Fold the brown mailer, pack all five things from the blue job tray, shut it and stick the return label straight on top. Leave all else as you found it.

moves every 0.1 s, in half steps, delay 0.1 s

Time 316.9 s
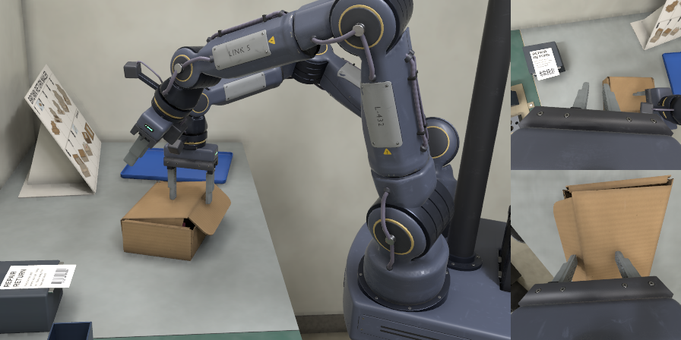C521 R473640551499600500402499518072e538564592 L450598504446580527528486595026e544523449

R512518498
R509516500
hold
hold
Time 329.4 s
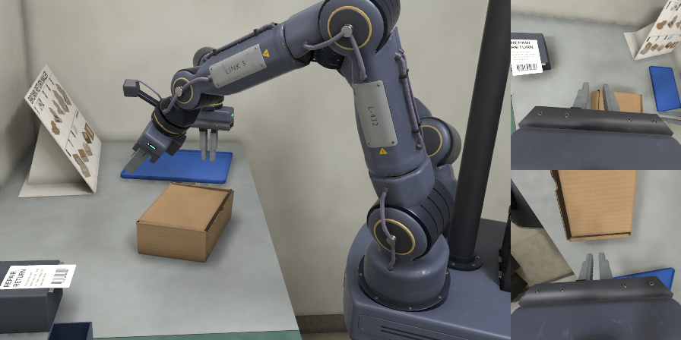C521 R479627585500600500402500518011e553558608 L448605512443573537518467593026e540524452

L487540527540472499500
L486540521543468500500
L483540511546464501500
L483542498547460500500
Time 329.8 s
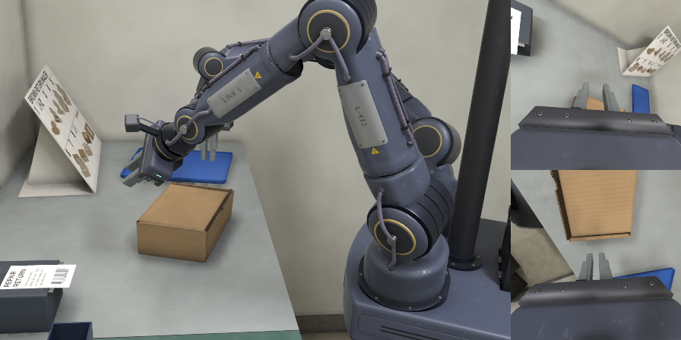C521 R479627585500600500402500518011e553558608 L445613517435562544499441581026e534527457

L485542483546458501500
L487540471545456504500
L491538457544454506500e457526527
L495536442540450508500
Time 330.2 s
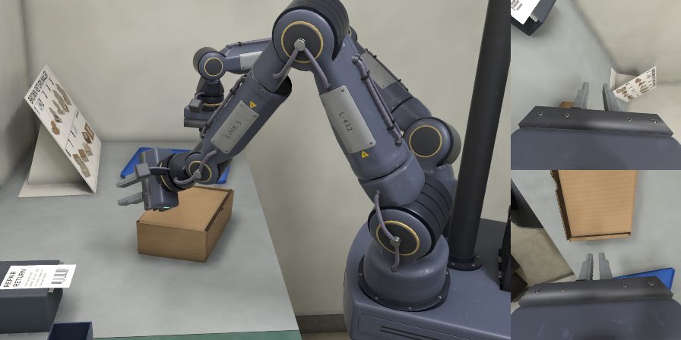C521 R479627585500600500402500518011e553558608 L441622513421547539479418554026e525531461

L500532435535452511500
L507528427532454513500
L513524421528456515500e461532520
L518516423522460516500e466528522
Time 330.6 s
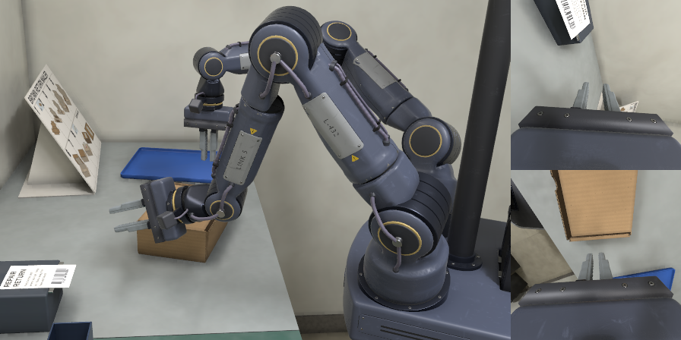C521 R479627585500600500402500518011e554558608 L441629499407532520472407522026e517537465

L522510425517464516500e470528520
L525506431515468515500e473528514
L527502439510472515500e477526512
L526500446507476514500e479524511
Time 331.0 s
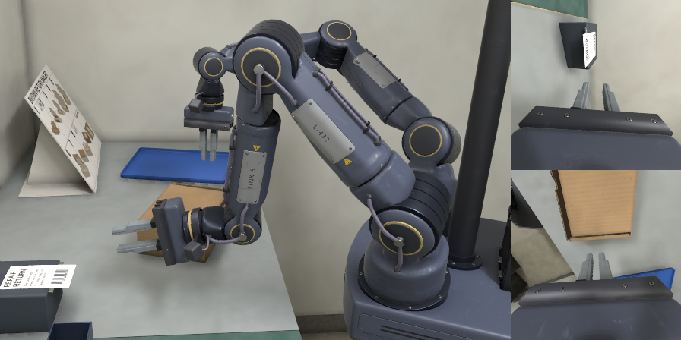C521 R479627585500600500402500518011e553558608 L446632484402521499479402504026e511542468

L523498458505482513500e483520511
L519496467503486510500e486516507
L514496479503492505500e494510505
L508496489502496504500e495506503
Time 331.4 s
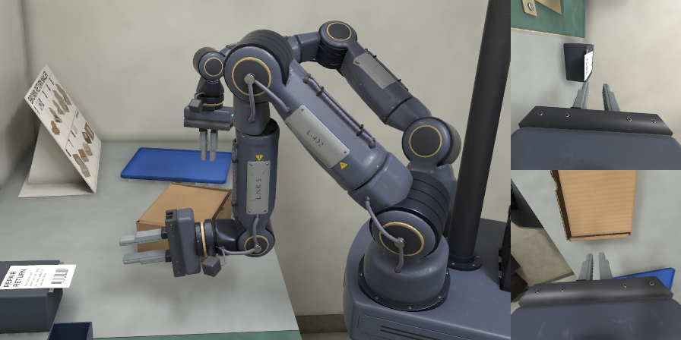C521 R479627585500600500402500518011e553558608 L450631476402513488487401499026e508546470

L503500496501498502500
hold
L502498499
hold
L490506498500500500504
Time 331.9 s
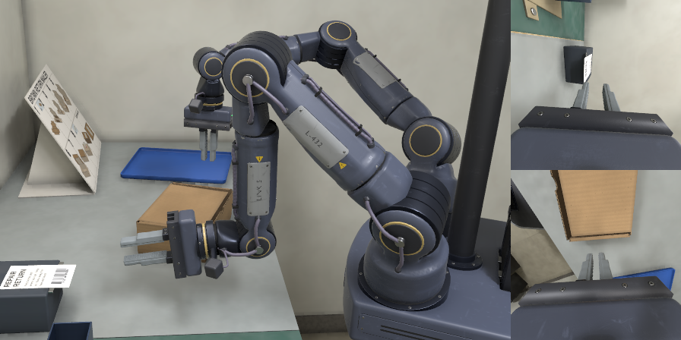C521 R479627585500600500402500518011e553558608 L451631475402512487488401498026e507547470

L464524496
L442538492
L434544489
L436538490
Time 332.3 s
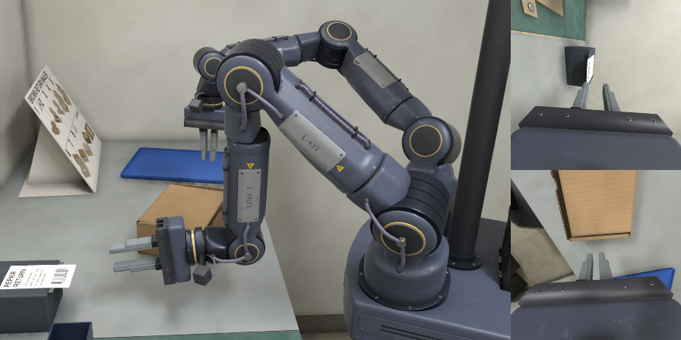C521 R479627585500600500402500518011e553558608 L444636474402512487488401498028e504551470

L442530492
L447518494
L450510495
L461504493
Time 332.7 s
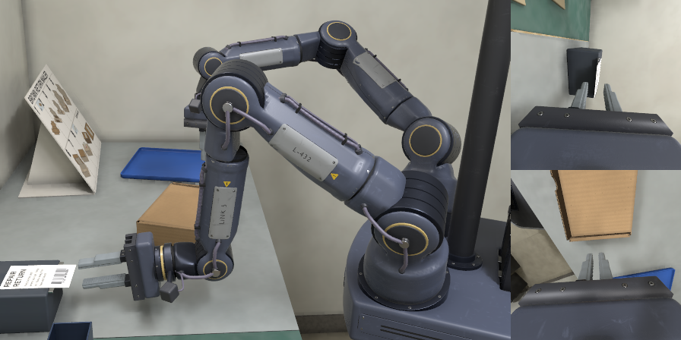C521 R479627585500600500402500518011e554558608 L431642473402512487488401498030e499558470

L475500495500500500503
L490498498
L497498499
L500498500500500500495
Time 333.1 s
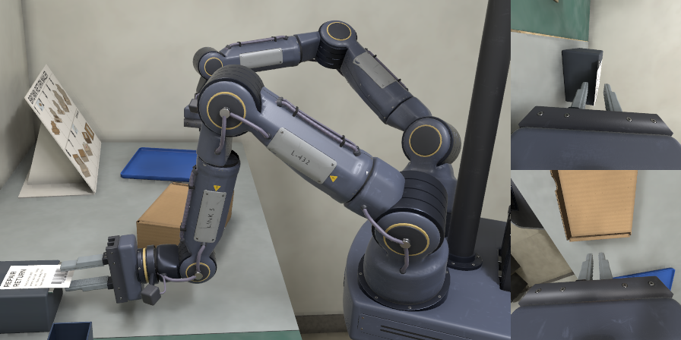C521 R479627585500600500402500518011e554558608 L425643472402512487488401498033e498560469

hold
L503498501500500500467
hold
hold
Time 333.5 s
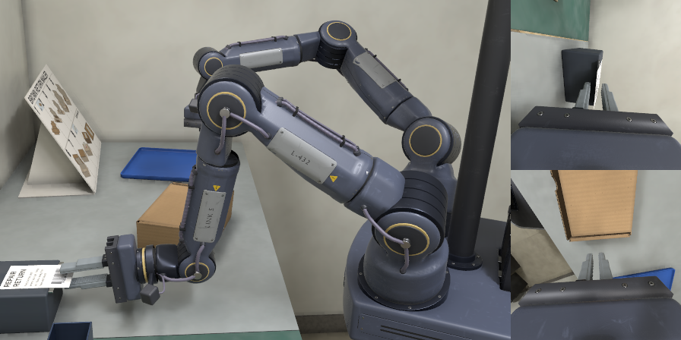C521 R479627585500600500402500518011e554558608 L424643472402512487488401498014e498560469

hold
hold
hold
hold
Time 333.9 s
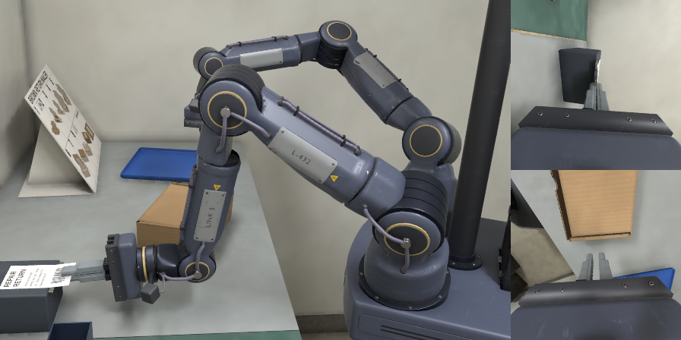C521 R479627585500600500402500518011e553558608 L424642472402511487489401499000e498560469

L504474500
L509442500
L533406503
L555406505e567416486
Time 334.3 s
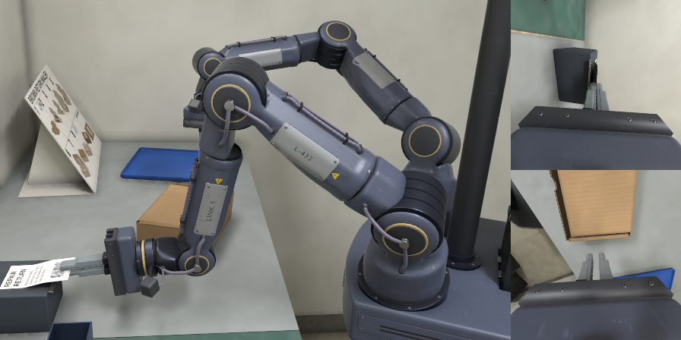C521 R479627585500600500402500518011e553558608 L425637472402512487488401498000e501555468

L541438506
L515476503
hold
hold
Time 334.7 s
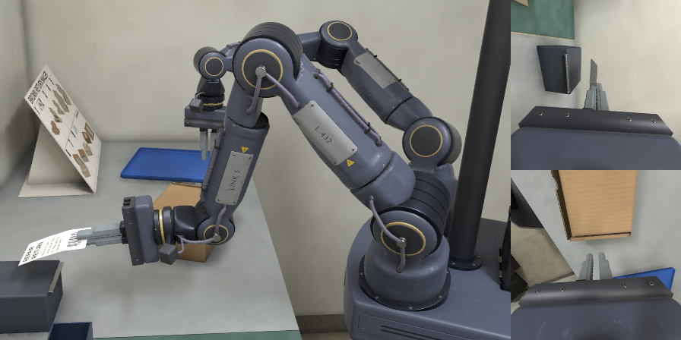C521 R479627585500600500402500518011e553558608 L432624473402513487487401498000e511543466

R504498498 L529496543499506503500
L556494590499510503500
L569494615501512502500
L569494615501512502500
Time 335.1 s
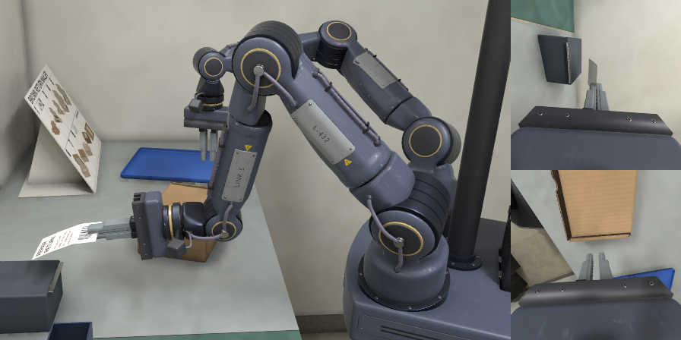C521 R479627585500600500402500518011e554558608 L437624482401512490488401499000e511542469

R502498499 L567496612500512500500
L567494612500514500500
L570494612499514503500e520504569
L569494611499512503500
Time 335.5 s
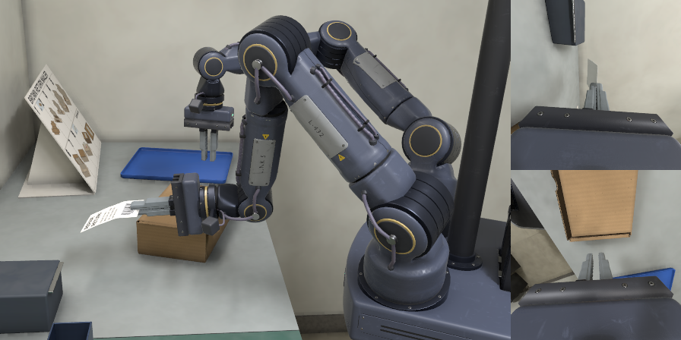C521 R479627585500600500402500518011e553558608 L451623506401512499488401500000e514542481

L567494612501512502500
L567494612501514502500
L569494615501514502500
L567494612501512502500
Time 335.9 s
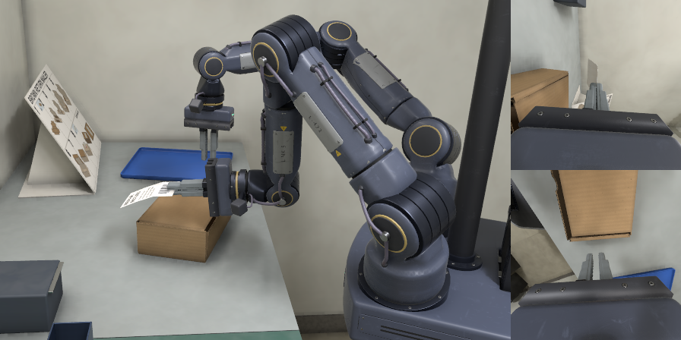C521 R479627585500600500402500518011e554558608 L465622529401510509490400501000e519544495

L570494612501512502500
L566500605501514502500
L539520566
L510544524
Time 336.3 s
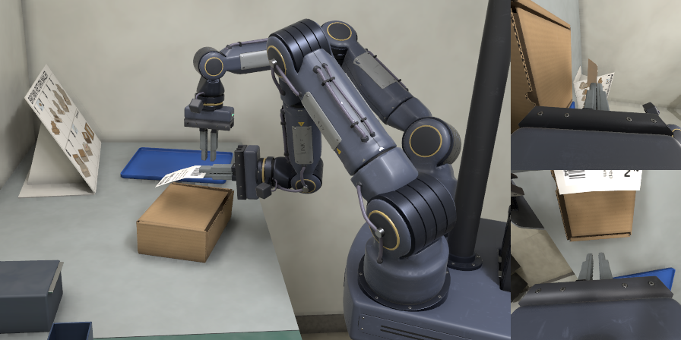C521 R479627585500600500402500518011e554558608 L479621552402509517491400501000e525547508

L498556501
L498552496
L503544496
L504538495
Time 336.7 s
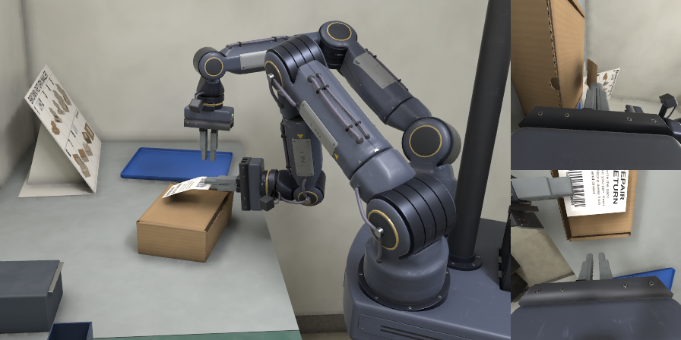C521 R479627585500600500402500518011e553558608 L480632556402509518491400501000e524555515

L507532496
L507524496
L505514497
hold
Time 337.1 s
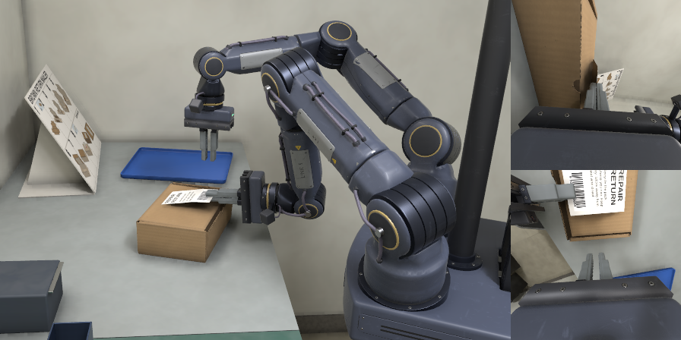C521 R479627585500600500402500518011e554558608 L481638555402509519492400501000e523561519

hold
hold
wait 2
R500498496 L501498497
hold
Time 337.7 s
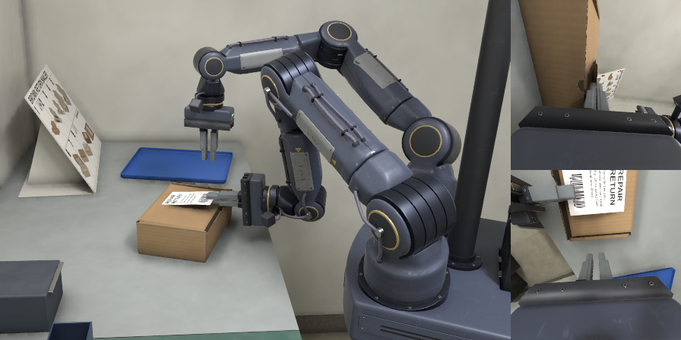C521 R479627585500600500402500518011e554558608 L481639555402509519491400501000e523562520

hold
L501498497
hold
R498500492
R478504462
R456510428501500502500
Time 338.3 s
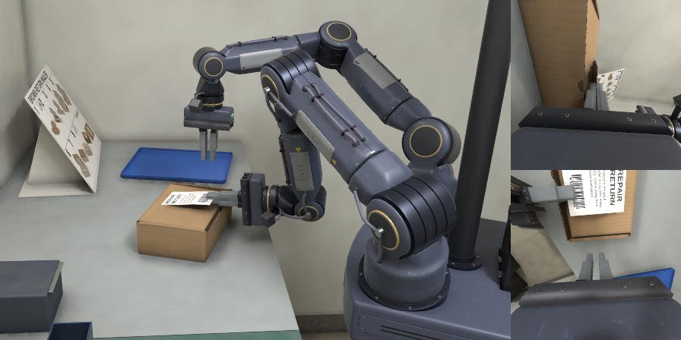C521 R479627584500600500402500518011e553558608 L481639555402509519491400501000e523562519

R444514410502500504500
R444516410
R449522419500500504500e444534444
R457532430500500504500e450538452
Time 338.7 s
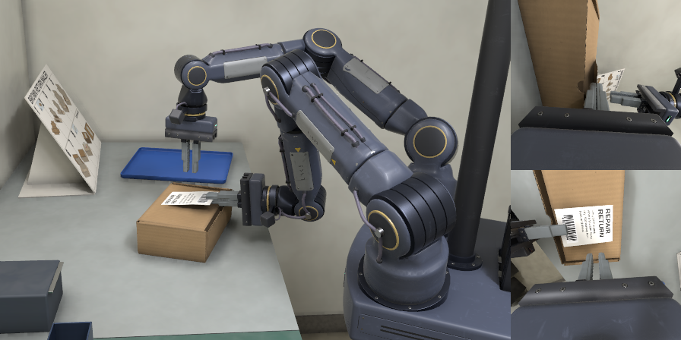C521 R468630568498600500402498518011e542562597 L481639555402509519491400501000e523562519

R472546456
R490556480
R499546498
R502528499
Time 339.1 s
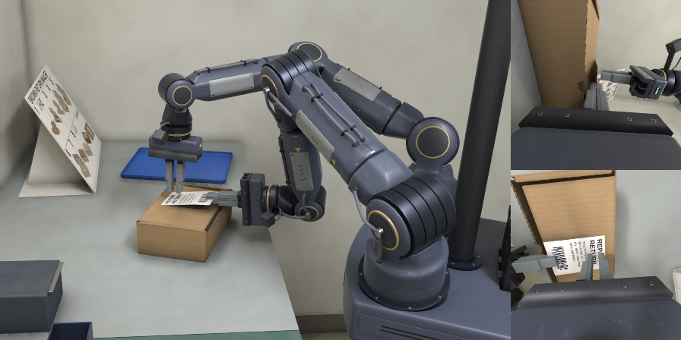C521 R462639558497600501402497518011e534569590 L481639555402509519491400501000e523562519

R502514499
R502510499
hold
hold
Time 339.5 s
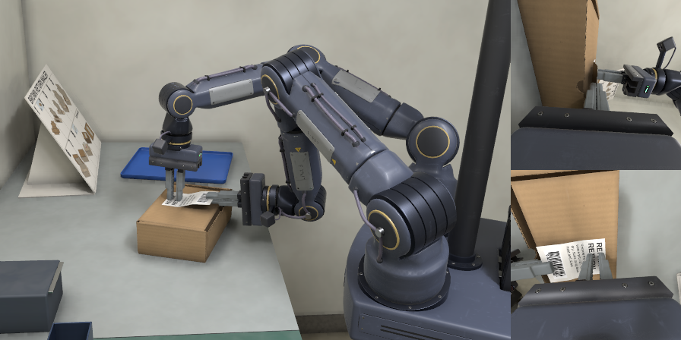C521 R462643559496600500402496518011e534571591 L481639555402509519491400501000e523562519

L503498496500500500500
hold
L503498496500500500514
L503498496500500500509
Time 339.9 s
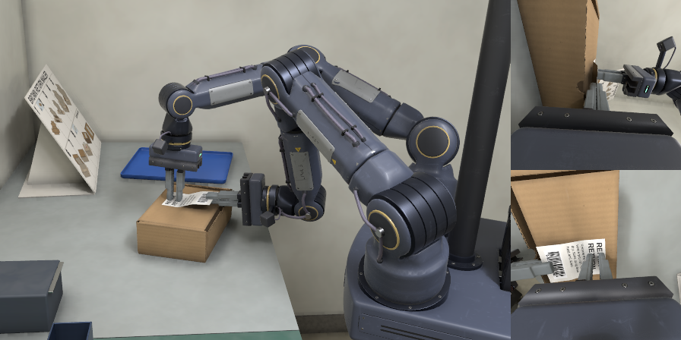C521 R462643559497600501402496519011e534571591 L481639555402509519491400502000e523562519

hold
hold
hold
hold
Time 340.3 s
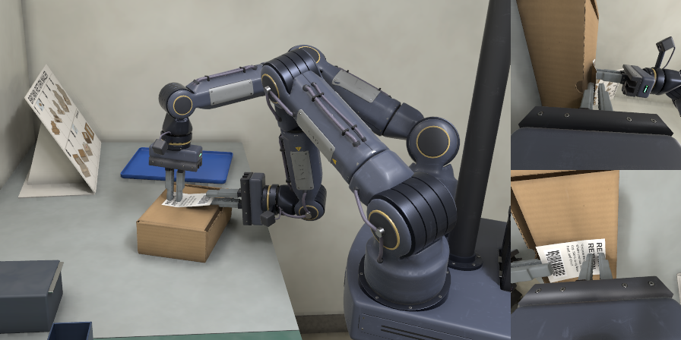C521 R462643559496600501402496519011e534571591 L481639555402509519491400502008e523561519

hold
hold
L504500498
L513500495
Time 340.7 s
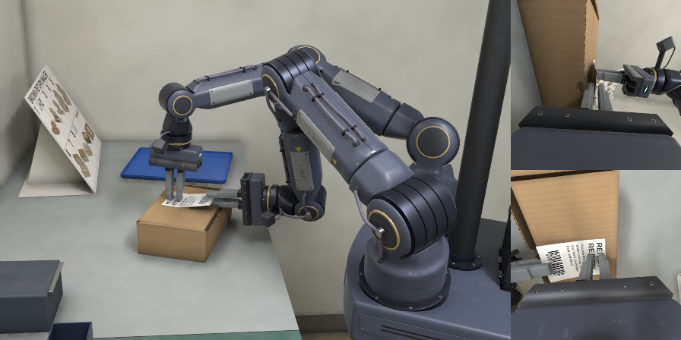C521 R462643559496600501402496519011e534571591 L481639555402509519491400502008e523561519

L526500493
L535500493
R502506499 L536498488500500500511
R502500499 L525482462
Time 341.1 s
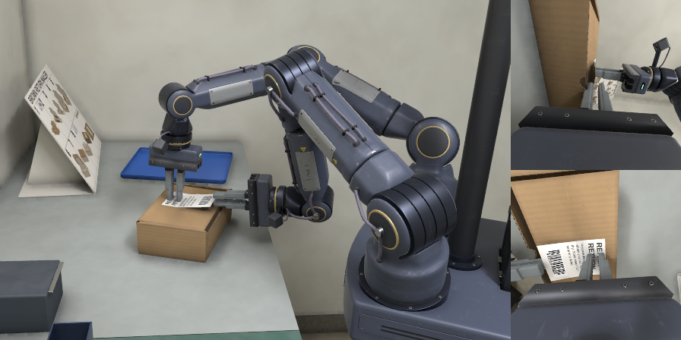C521 R462643559496600501402496519011e534571591 L486639554402509519491400502008e524561520

R506490499 L510466429500500500516
R521482496 L489460402
R538478491 L474464385500500500506
R546492489 L462470375
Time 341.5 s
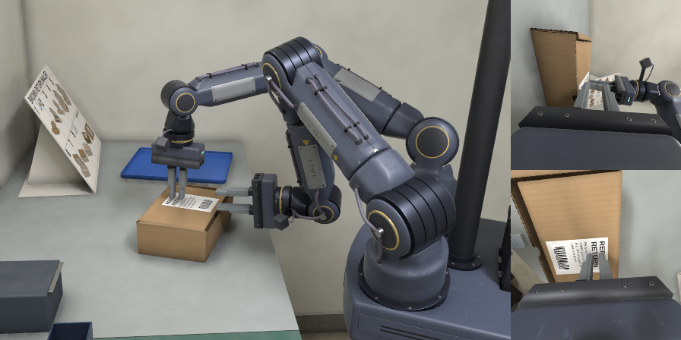C521 R464641558497600500402497518011e535569591 L486633538402509519491400502030e523555514

R543506491 L459474373501498502505
R529518494 L456476372
R512520498e497512508 L456476372500500500505
R504518498 L454474368
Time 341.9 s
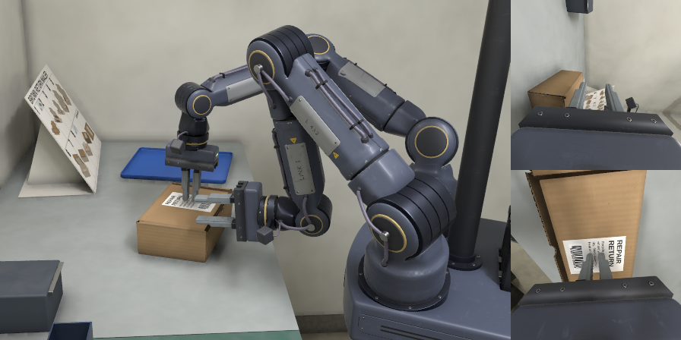C521 R471643557496600501402496518011e539565595 L477628512402509519491400502040e516548499

R502510499 L459476382e490472408
L474486423
R502508499 L491494469
R502500499
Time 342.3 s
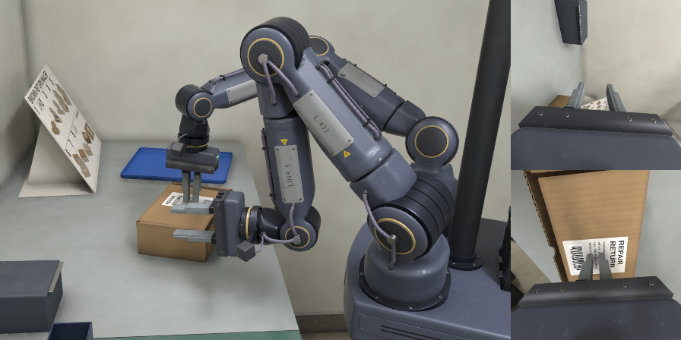C521 R471643557496600501402496518011e539566596 L470624492402509519491400502040e514542480

R504490498
R520482494
R537478492
R547492491
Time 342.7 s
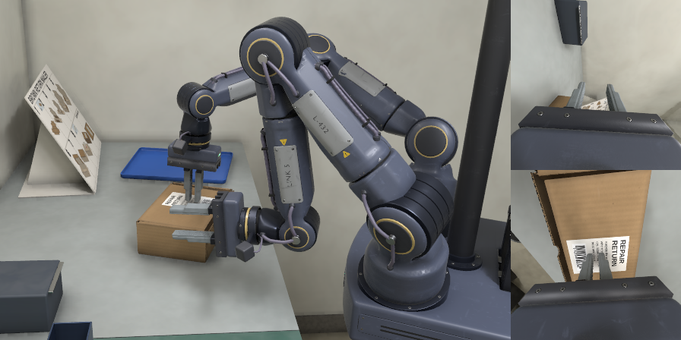C521 R474641556497600501402497518011e540564596 L470624492402509519491400502040e514542480

R545506492
R529518496
R512520498
R502516499
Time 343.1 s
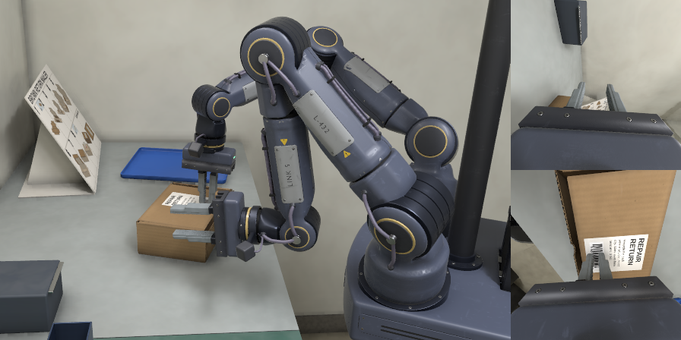C521 R481643555496600501402496518011e544561598 L470624492402509519491400502040e514542480

R500510500
hold
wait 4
L501498502
hold
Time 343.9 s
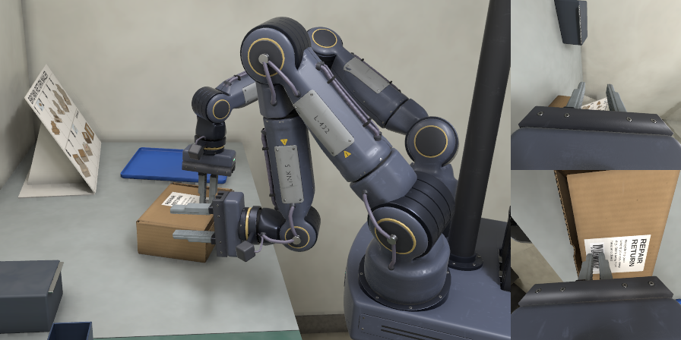C521 R481643555497600501402497518011e543561598 L470624492402509519491400502040e514542480

hold
hold
R502474499e505496502 L502500499500500500530
R503438505500500500511e515482503
R506414529
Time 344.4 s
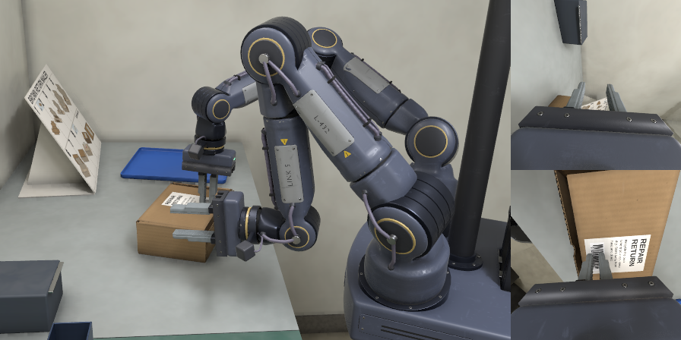C521 R481642555497600501402497518011e544561598 L470624492402509519491400502040e514542480

R514422558500500500527
R520434586499500498500
R523448601500500496524
R523452610
